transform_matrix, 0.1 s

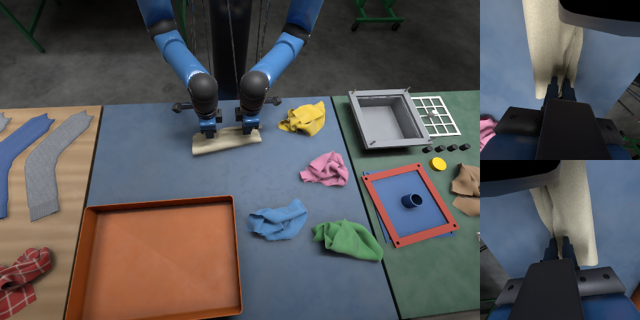R 354 -61 30, 3 0 -100, 99 14 3, 13. L 334 71 30, 1 -1 -100, -99 -13 -1, 12. Base. Camera 738 10 704, -39 5 -92, 0 100 6
right matrix: -0.138 0.990 0.028 0.354 0.990 0.138 0.005 -0.061 0.001 0.028 -1.000 0.030; gripper: 0.013
left matrix: 0.134 -0.991 0.011 0.334 -0.991 -0.134 -0.011 0.071 0.012 -0.010 -1.000 0.030; gripper: 0.012
base: 0.000 0.000 0.000

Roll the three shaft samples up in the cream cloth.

right matrix: -0.139 0.990 -0.001 0.345 0.990 0.139 0.002 -0.064 0.002 -0.001 -1.000 0.018; gripper: 0.010
left matrix: 0.133 -0.991 -0.004 0.326 -0.991 -0.133 -0.005 0.071 0.004 0.004 -1.000 0.018
